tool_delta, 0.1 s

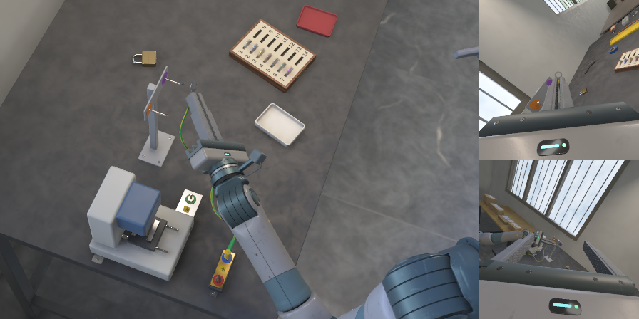R 492 1170 938, -97 7 -21, -22 -32 92, 128. L 10 1425 893, -36 -2 93, 73 62 29, 6. Camera 1671, 6 88 47, 100 -7 0

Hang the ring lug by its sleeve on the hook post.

R500500500500500500500 L498497503500500500494
